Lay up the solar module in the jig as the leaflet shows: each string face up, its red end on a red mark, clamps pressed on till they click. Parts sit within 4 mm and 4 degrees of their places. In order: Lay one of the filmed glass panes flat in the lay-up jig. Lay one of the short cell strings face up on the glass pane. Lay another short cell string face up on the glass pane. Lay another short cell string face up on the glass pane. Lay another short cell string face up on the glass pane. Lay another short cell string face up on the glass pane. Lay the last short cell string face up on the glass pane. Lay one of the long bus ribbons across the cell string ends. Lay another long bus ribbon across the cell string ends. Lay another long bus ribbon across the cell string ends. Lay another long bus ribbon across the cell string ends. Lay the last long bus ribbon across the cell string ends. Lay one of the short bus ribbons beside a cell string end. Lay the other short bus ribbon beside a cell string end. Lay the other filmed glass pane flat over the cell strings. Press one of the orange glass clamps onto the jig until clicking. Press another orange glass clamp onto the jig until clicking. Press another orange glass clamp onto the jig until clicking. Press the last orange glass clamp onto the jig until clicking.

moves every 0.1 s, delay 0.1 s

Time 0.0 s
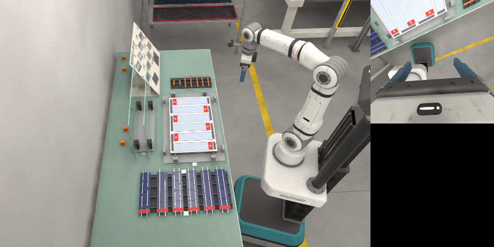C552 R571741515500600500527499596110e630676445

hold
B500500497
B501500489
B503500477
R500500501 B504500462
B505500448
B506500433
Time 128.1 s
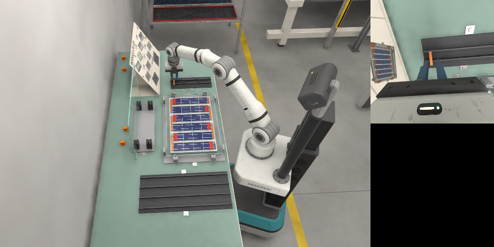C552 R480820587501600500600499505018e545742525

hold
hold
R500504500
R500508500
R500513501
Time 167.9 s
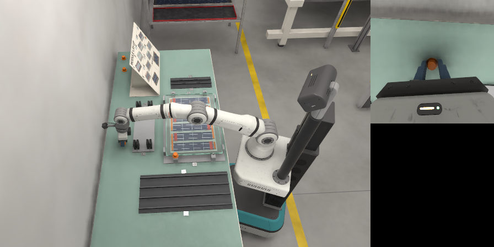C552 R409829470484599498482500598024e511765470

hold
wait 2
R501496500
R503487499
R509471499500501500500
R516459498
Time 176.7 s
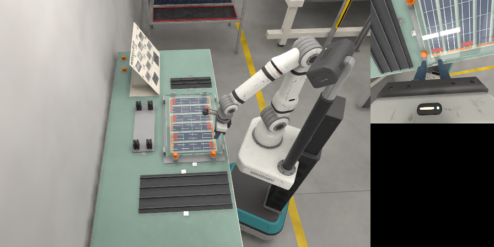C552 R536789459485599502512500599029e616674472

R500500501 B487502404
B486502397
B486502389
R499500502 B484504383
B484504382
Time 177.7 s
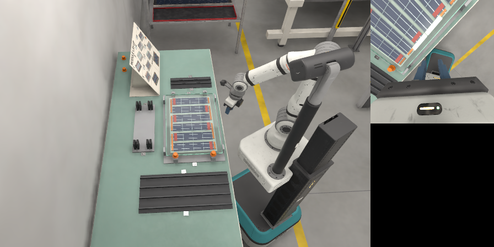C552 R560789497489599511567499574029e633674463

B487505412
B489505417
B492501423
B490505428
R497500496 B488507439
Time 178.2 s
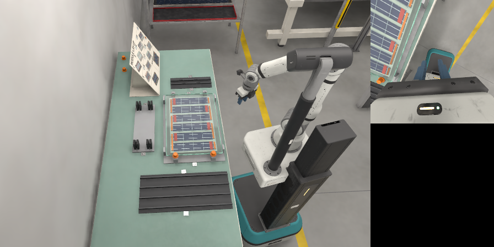C552 R579790512492599512585501553029e638674457

B492501456
B494501458
B496503465
B498502472
R501500501 B500502479
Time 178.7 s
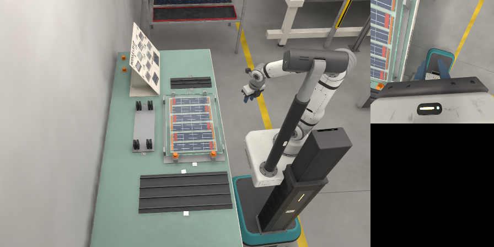C552 R586789513494599514590500543029e640674453

hold
B504503492
B507503494
B510503495
B513503495
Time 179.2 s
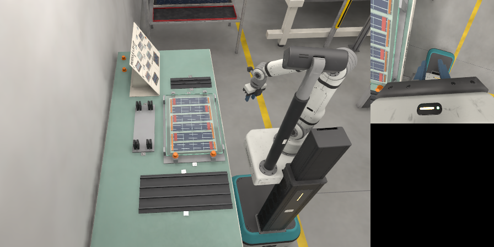C552 R587790516494599514591500542029e640674455

B517503495
B520503495
B523502495
B527502495
B530502495
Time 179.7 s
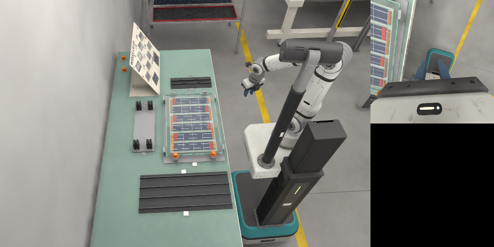C552 R586789527494599514591500542029e639674466

B533502494
B536501493
B539501493
B542501493
B544501493
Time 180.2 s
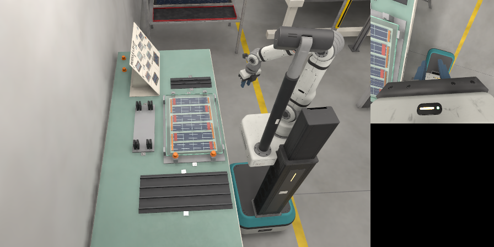C552 R584789546494599514591500542029e637674485

B547500493
B549500493
B551500493
B553500493
B555499493
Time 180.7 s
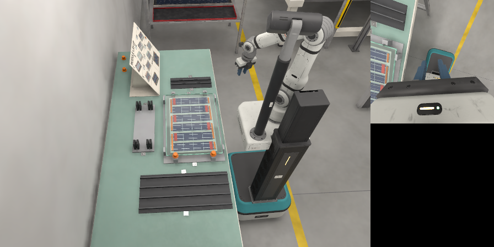C552 R582789572494599514591500542029e635674511

B557499493
B558499493
B559498493
B561498493
B562498493
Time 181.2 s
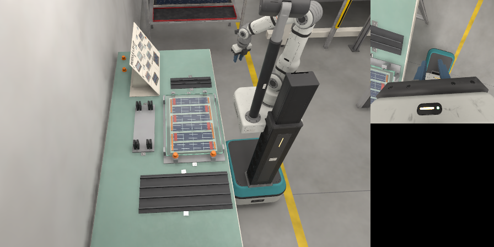C552 R579789603494599514591500542029e632674542

B562497493
B562497493
B562497496
B563497498
B563497499
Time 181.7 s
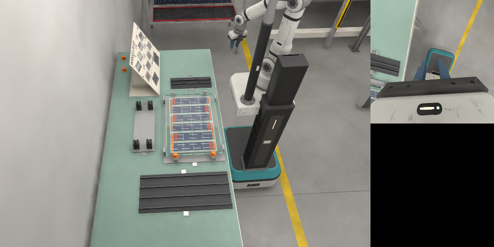C552 R577789636494599514591500541029e630674575

B562497500
B561498502
B561498504
B560498505
B558498505
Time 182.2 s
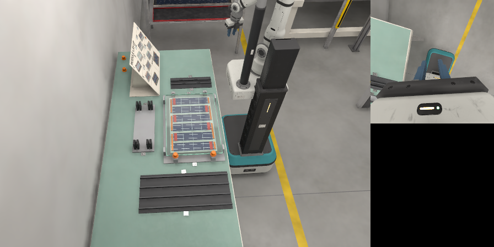C552 R576790669494599514591500541029e628674607

B557499505
B556499505
B554499505
B552499505
B550499505
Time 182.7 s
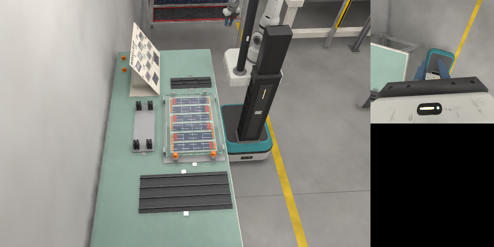C552 R574790698494599514591500541029e626674636

B548499505
B545500505
B542500505
B540500505
B537500505
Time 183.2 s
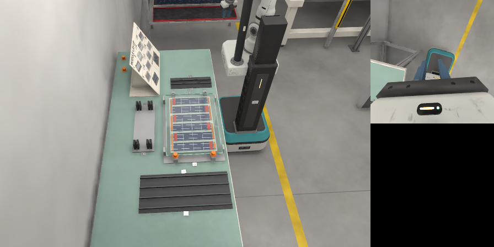C552 R572789722494599514591500541029e624674660

B534500505
B531500505
B528500505
B524500505
B521501505
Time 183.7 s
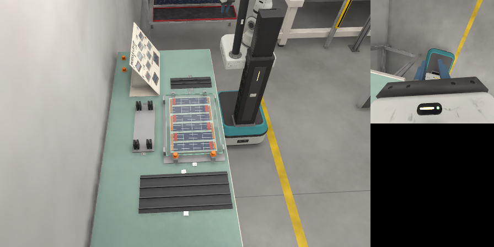C552 R571790737494599513591500541029e623674675

B518501505
B514501505
B510501505
B507501505
hold
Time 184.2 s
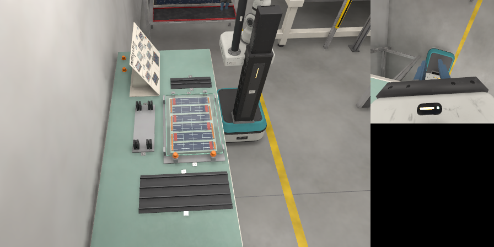C552 R571789744494599514591500541029e623674682

hold
hold
hold
hold
B500500501
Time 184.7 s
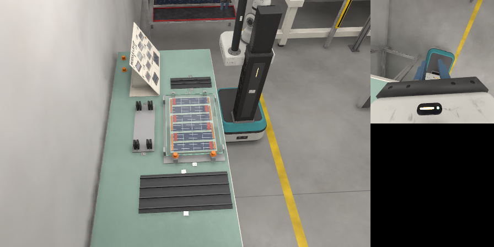C552 R571790744494599514591500541029e623674682

B503500504
B506500511
B510500520
B514500529
B519501540
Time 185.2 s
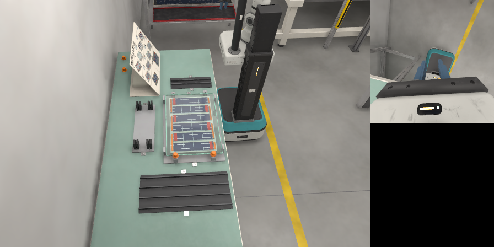C552 R568789747494599514590500543029e622674686

R499500500 B523501550
B526501558
B529501568
B533502577
B536503586
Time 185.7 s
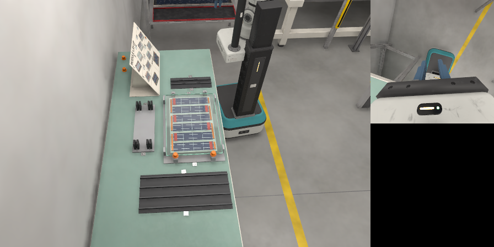C552 R556789752492599513583500555029e618674701

B538503593
R500500499 B542505602
B546507608
B547506609
B547504610
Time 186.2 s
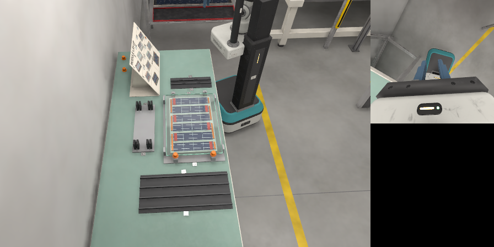C552 R533790756490599510567500574029e607674721

B550508616
B552510614
B549505606
R508497500500499501500 B551507612
R501499499 B554512609
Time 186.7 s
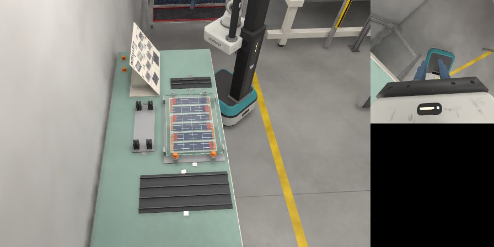C552 R508788748485599505537500593029e587674740

B551507600
B550505603
B552511601
B549509594
B543503586
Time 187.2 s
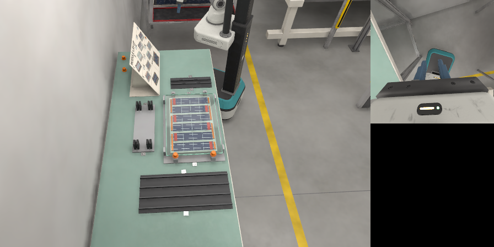C552 R479791734486599501505499600029e561674753

B544508584
B543512573
R493504496 B537505561
B537506562
B535510552
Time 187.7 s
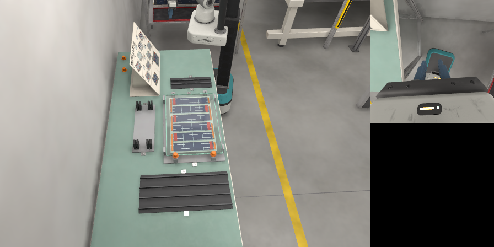C552 R469789718485599496476500597029e537674757

R493503494501501499500 B531507547
B527506545
B525509537
B520509533
B515507527
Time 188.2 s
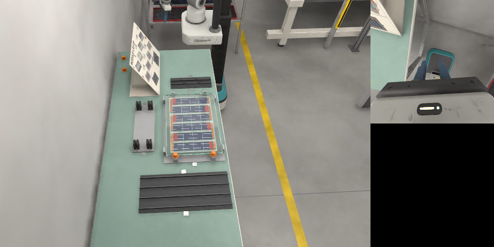C552 R458790704487599495461499592029e521674756

B512509521
B509510516
R499501499 B505509512
B503509507
B508510505
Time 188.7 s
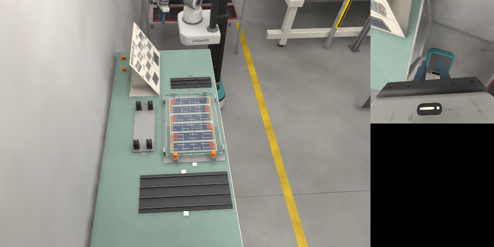C552 R456789702487599494457500590029e517674756

B519510505
B531508497
B540506488
B545505485
B546505485
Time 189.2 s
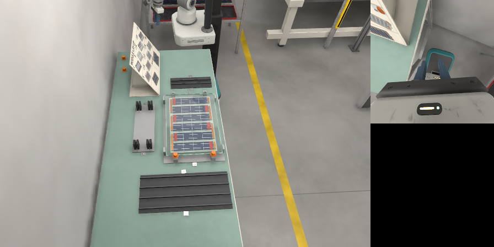C552 R441789697487599493454500589029e500674753

B544504485
B539504485
B530504485
B518504485
hold
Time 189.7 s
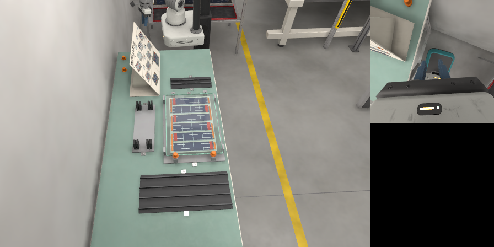C552 R424790695487599494454500589029e483674751

hold
hold
hold
hold
hold
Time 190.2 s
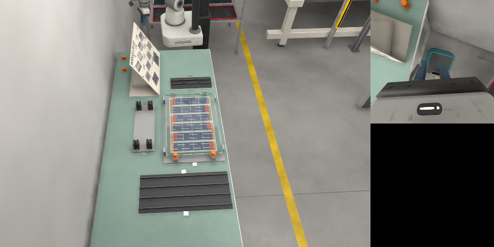C552 R423790696487599494456500590029e483674751

hold
R496502497500499500500 B500500500
R489505493500498500500
R480510486500497500500
R473515481500495500500
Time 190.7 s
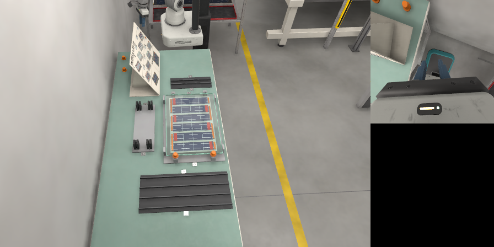C552 R419792693487599493453500588029e478674746

R466518475500493500500
R461520472500493500500
R459521471500492501500
R460522471500492501500
R464521471499493501500
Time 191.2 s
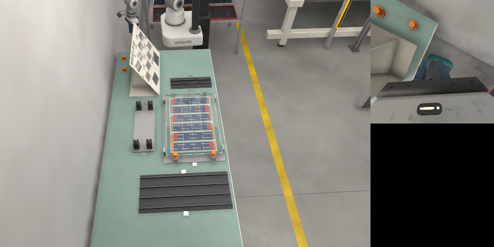C552 R401801680488599492443499582029e460677730

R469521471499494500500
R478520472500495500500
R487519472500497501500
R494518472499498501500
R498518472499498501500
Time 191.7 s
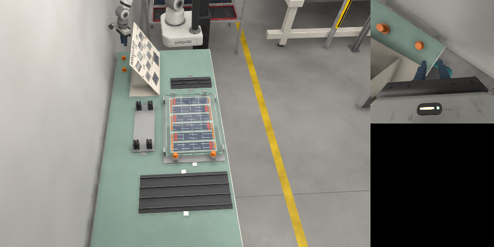C552 R388813664489599491436500577029e442687712

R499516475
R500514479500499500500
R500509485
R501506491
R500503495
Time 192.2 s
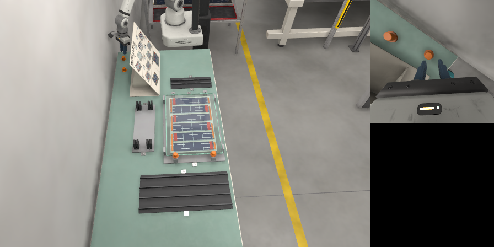C552 R388819654489599491434499576029e438692704

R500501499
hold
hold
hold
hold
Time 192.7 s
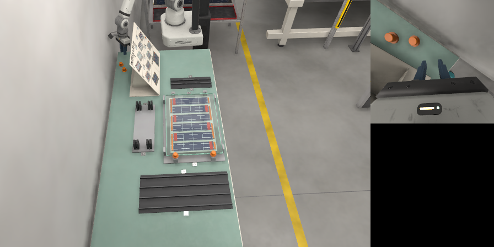C552 R388819654488599491434500576029e438692704

R500500495
R499500489499501501500
R497500480499503502500
R496499473498505502500
R496500469498505502500
R496500471498505502500
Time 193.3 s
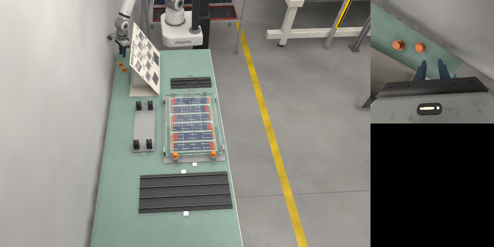C552 R387819645486598489438500579029e437696698

R497500477498504502500
R498500485
R499499493499501501500
hold
R500500500
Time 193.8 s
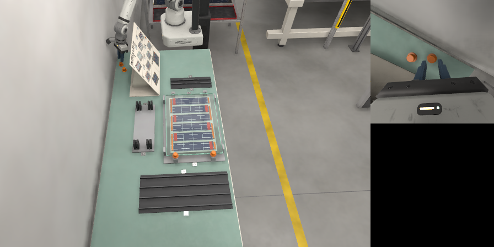C552 R385819636483598488443500582029e437698695

hold
R500501500
R500505500
R499510499500500499500
R498517498
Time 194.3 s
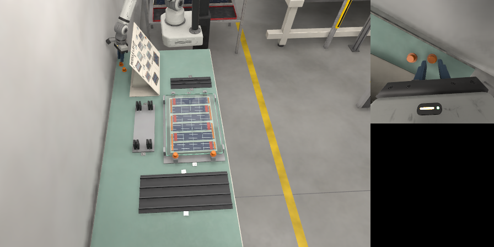C552 R385821636483598488442500582029e436699694

R498520498
R498517498
R498510498
R499504499
R500501500
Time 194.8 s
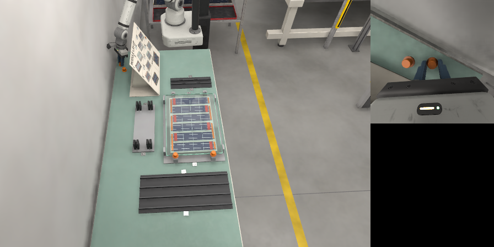C552 R384829635484598488443500582029e434703690

R500500500500501500471
hold
R500500500500500500500
hold
hold
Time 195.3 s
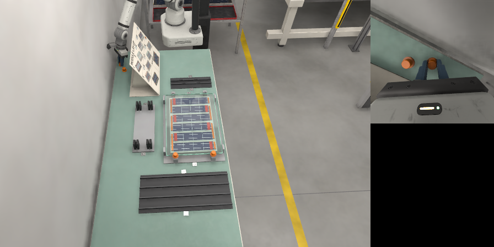C552 R384829635483598488443500582021e434703690

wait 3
R500496502
R500491506
R500482514
R500475524
R500469534
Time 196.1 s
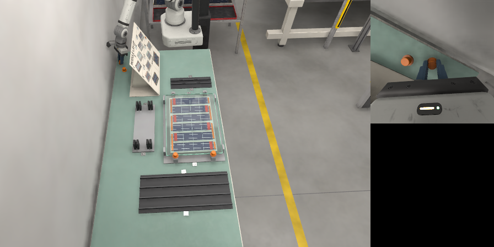C552 R384823639483598488443500582021e436698696

R501468542
R505470547501499500500
R509475548
R516481549500498500500
R522486549500497500500
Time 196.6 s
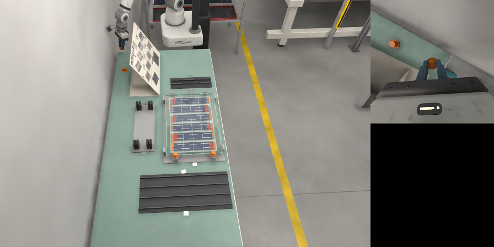C552 R386810659483598488442500581021e443686712

R526489549501495500500
R528491546501495500500
R533491536501493499500
R539489522500490499500
R545487506500486500500
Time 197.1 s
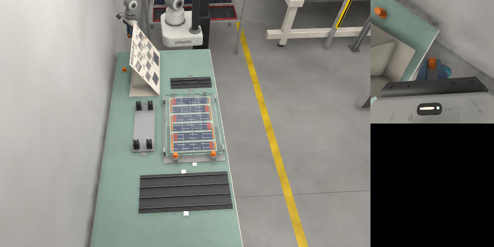C552 R403803684485598486434500575021e461676732

R550486493501484500500
R554485486501482499500
R555485482500482499500
R554486480499482499500
R551488478500482499500
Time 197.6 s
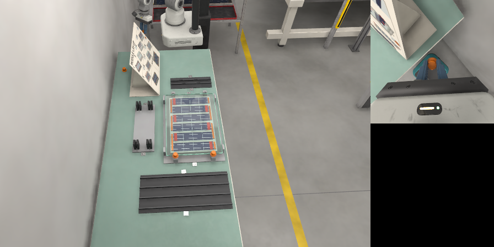C552 R426796680488598483416499555021e474674742

R544492471500484499500
R536497463500487499500
R526503454500490499500
R519507447499491499500
R516510444499492499500
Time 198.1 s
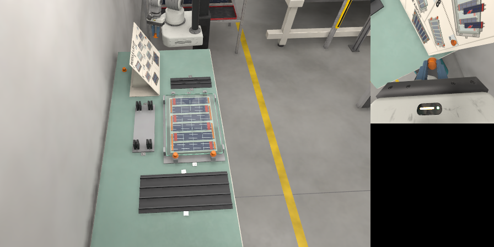C552 R448794661493598481405499530021e474674735

R515511443499493499500
R514511443499494500500
R514511443500493500500
R514511443500493500500
R514511443499493499500
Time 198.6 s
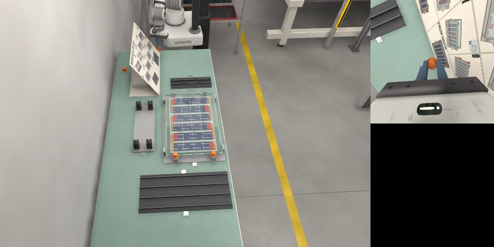C552 R455799632496598481401500517021e471681709

R514511443499493499500
R514511443499493500500
R514511443499494500500
R514511444499494500500
R514511444499493500500
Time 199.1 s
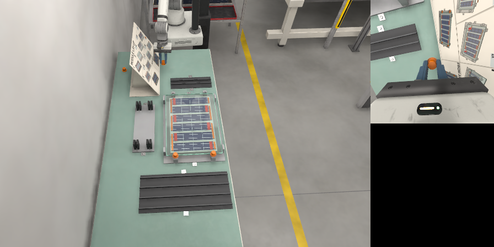C552 R462805603499598480400500505021e472694686

R515511445499493500500
R515510447499495500500
R516510449499497500500
R518509451500498500500
R519509454
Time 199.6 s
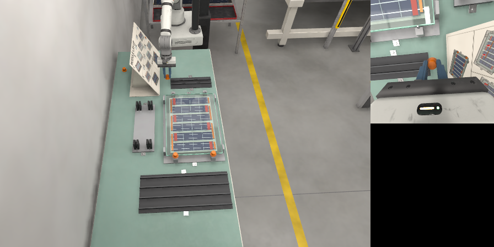C552 R470810575501598480400500496021e475712667

R518508459
R515507465
R511505475
R507503484
R503500493
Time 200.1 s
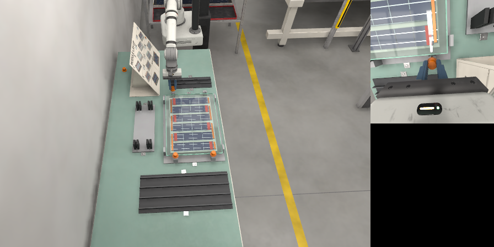C552 R477813557501598480400500496021e478728657

R501500498
hold
hold
R498502498
R496504496
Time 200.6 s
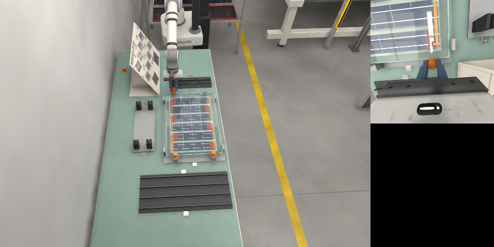C552 R478814556501598480400500496021e478729656

R497507497
R499508499
R500508500499500500500
R500508500
R500509500
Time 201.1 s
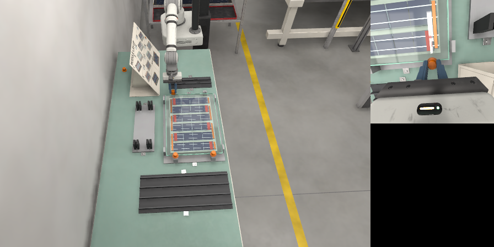C552 R477818555501598479400500496021e478731655

R500510499
R500507499
R500508499
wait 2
R500503499
R499500500
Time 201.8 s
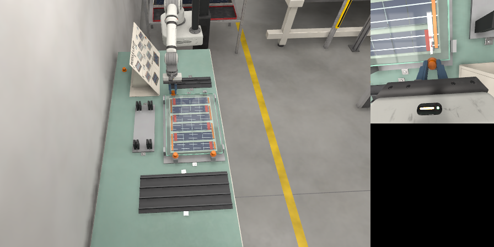C552 R477819555501598479400500496021e478732655

R499499500
hold
hold
R499499500500500500514
R499499500500500500508
hold
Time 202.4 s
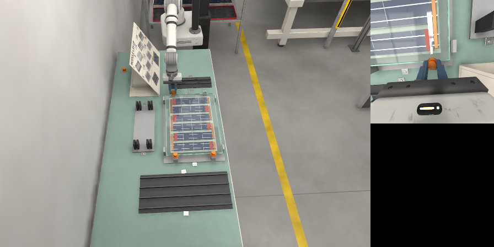C552 R477819555501598479400500495027e477731655

hold
hold
hold
hold
hold
hold
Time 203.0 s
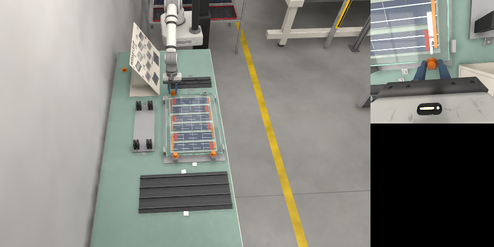C552 R477819555501598479400500496029e477731655

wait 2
R500495500
R500490500
R500485500
R500483501
R497485503
